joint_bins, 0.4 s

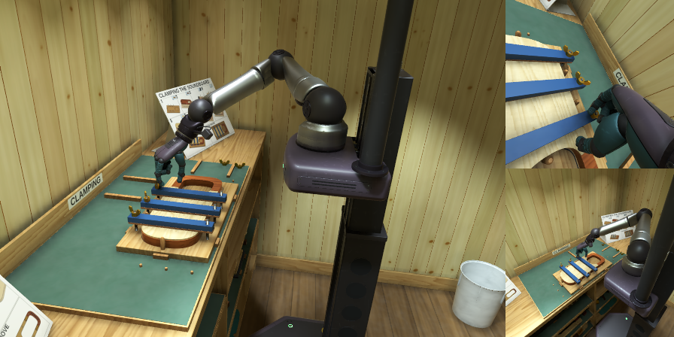R joints 64 80 72 114 -95 33 11, 508 16 107, 0 0 -100, 75 66 0, 27, tips 15 16 124, 15 73 124, 6 43 74, -10 40 66, -21 39 59. Torso joints 839. Base. Camera 124 1067 647, 11 -91 -41, -99 -14 5

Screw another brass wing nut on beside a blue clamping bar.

127 134 131 110 148 132 100 77 128 128 128 128 130 129 128 128 128 128 128 128 128 128 128 128 128 128 128
